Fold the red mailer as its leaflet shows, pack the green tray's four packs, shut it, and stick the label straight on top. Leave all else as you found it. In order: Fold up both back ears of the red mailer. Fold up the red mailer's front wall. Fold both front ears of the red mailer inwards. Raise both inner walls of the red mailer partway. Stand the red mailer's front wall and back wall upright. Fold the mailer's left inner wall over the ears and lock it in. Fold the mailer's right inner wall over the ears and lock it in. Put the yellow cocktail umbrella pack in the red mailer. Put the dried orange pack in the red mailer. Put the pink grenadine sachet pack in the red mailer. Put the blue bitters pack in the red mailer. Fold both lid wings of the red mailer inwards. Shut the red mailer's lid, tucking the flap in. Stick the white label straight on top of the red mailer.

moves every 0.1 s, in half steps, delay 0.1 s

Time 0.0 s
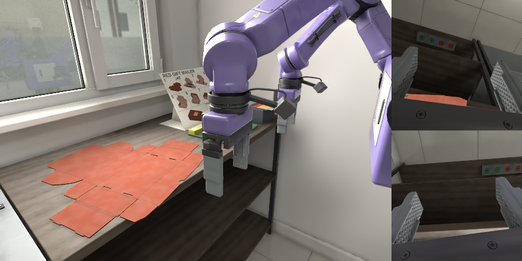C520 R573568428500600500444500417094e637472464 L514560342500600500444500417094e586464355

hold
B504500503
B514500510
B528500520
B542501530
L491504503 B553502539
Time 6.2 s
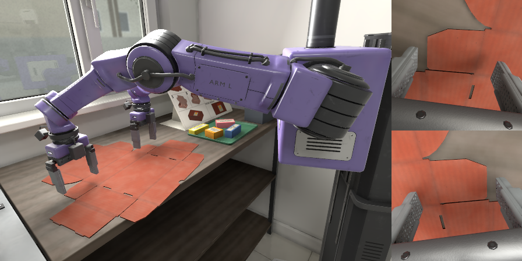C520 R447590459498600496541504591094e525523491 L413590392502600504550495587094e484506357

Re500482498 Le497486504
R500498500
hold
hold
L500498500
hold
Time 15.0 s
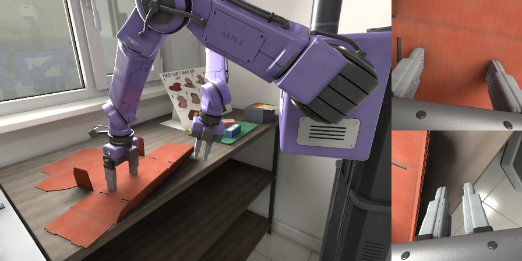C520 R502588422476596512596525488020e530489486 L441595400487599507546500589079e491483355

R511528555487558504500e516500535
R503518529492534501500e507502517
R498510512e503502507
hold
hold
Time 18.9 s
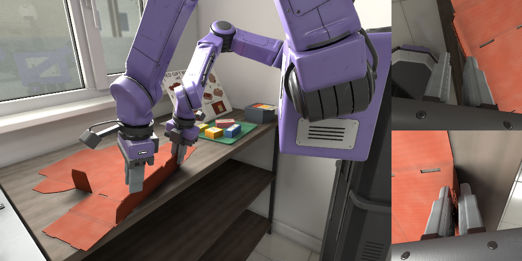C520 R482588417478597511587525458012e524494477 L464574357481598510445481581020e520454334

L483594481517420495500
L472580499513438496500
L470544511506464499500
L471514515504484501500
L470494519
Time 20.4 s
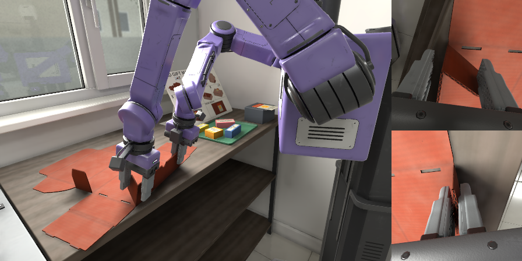C520 R482588417478597511587525458012e524494477 L460588376478597510412476542042e510461354

L529506519500500500460
L519504509500502500465
hold
hold
R498500498498498500510 L503500505500502500494
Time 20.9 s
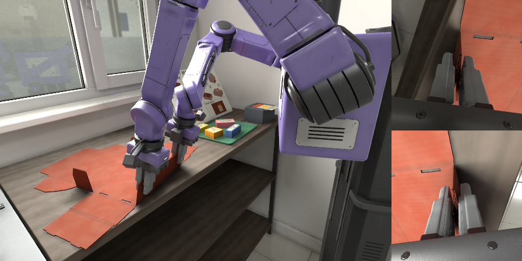C520 R482588417478597511587525457012e525494478 L463588378478597510412476541012e511461357

R501496506 L496496497500502500494
R505492517498498500533 L491492484500502500533
R522488536 L487486459
R537486545500500498524e525480545 L488486441500500500540
R546492551e528482551 L490492431500500500527
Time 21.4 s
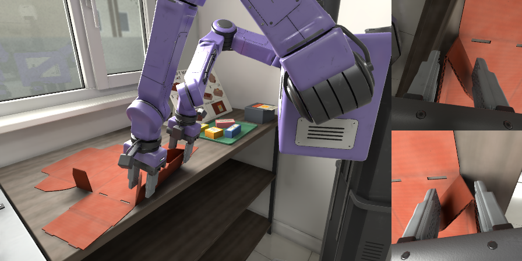C520 R485587422478597510587524458069e527491483 L461586373478597510413476542052e511460352

R545498557502498498500e529488554 L484500430500502498500
R533500577502490498500e537494569 L464498427498510500500e481508444
R519496591503478494500e548502584 L442494427494522499500e478514439
R501494587506448489500e548518587 L433494442486552498500
R489500573509418483500e538536574 L437500463480582497500
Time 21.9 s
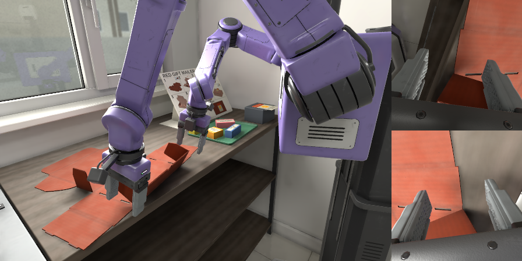C520 R491586437479597510591523466069e534490495 L454585358480597511416477550069e509460341

R478506557510398479500e526548559 L442506482477602494500
R469510549510392479509e518550546 L441508492479608494508
R465510547507390481500e514552537 L440510496483610493500
R464510546505388485517e513550531 L441510498485610493508
R464510544500388486500e512548526 L443510498489610492500
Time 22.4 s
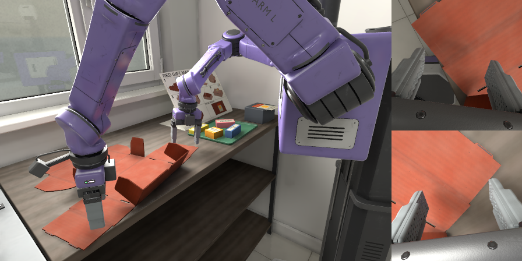C520 R485587450490599502587508548086e541502509 L440587355493600507484492598086e498473327

R466512545498390487508e505548517 L445510499491606492508
R471510538498408489500e504540513 L451508500495590493500
R477508528497428493500 L464508500497570495500
R487504516498458498500 L480504501498542498500
hold
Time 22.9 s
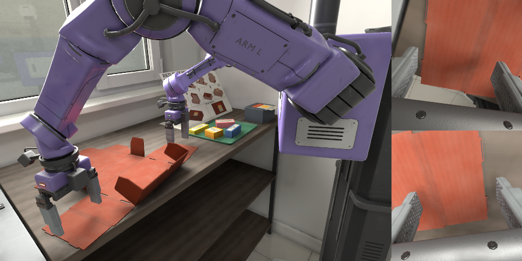C520 R479589458498600496540504591094e542510512 L430589355502600504547496588094e491486322

L498498502500504500500
hold
L500500500
hold
hold
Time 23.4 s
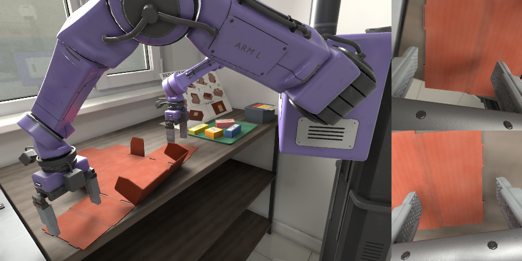C520 R479589458498600496539504592094e542510512 L430589355502600503548496588094e491486322

R502498500
R504498501
hold
hold
hold
R501514494 L500514502e496516489
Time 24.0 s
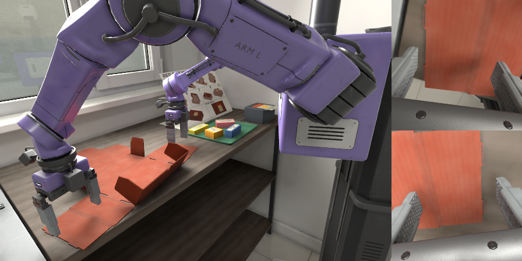C520 R480589458498600496539504592094e542510512 L430589355502600503548496588094e491486322

R502528490 L498528502500502500500e491530484
R502540486500502500500 L498542500e488536488
R500540486 L496540499500502500500
R496528485 L501528506
R496512485 L504510511
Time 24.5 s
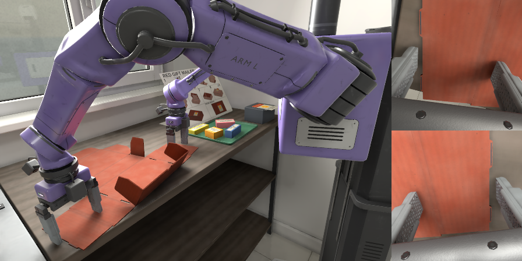C520 R480596456498600497540504592094e540513511 L429596355502600503549496587094e488492321

R496498487500500502500 L506496511502500502500
R496486489499502506500 L503486507505500505500
R495474491504504515500 L499474504508498514500
R493462491508506524500 L503464509512496522500
R492456486510508526500e508472503 L507454517514492525500
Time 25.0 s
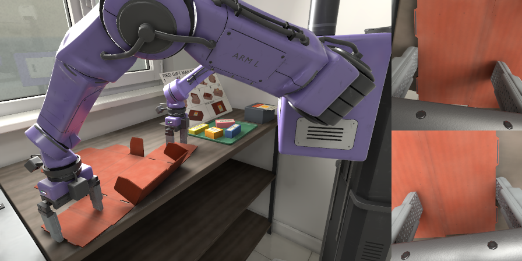C520 R479593455491600500541503591094e540510510 L429593356495600506548497588094e491488318

R487450480506512523500e501474496 L510450526515488521500
R481448468504510515500 L512450535510490512500
R479452460 L517454542
R478466453 L522468547
R476478451 L524480549
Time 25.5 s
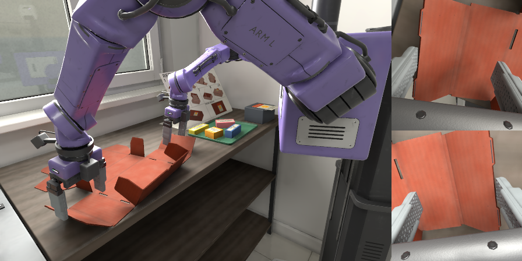C520 R476582449482598506546503589094e538503507 L432582362484598511543497590094e497478318

R474478451 L524480549
R474464451 L524466551
R471450446e478482462 L525448555
R472440438497500504486e477482457 L530440562502500498486
R468440429493500505500 L535440569507500495500
